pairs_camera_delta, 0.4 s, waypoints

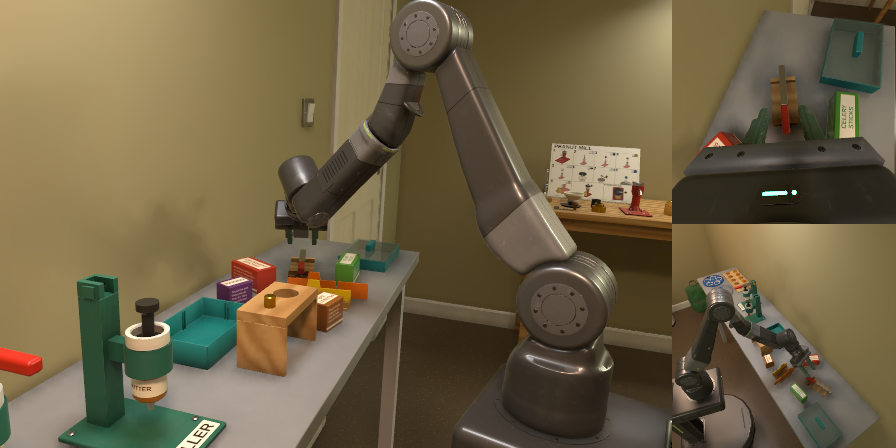R -77 33 1217, -4 53 85, 100 3 3, 44. Base. Camera 410, 4 -97 -23

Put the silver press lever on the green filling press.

position x=+0 y=+8 z=+19 rotation rx=+0.2 ry=-0.2 rz=+0.0
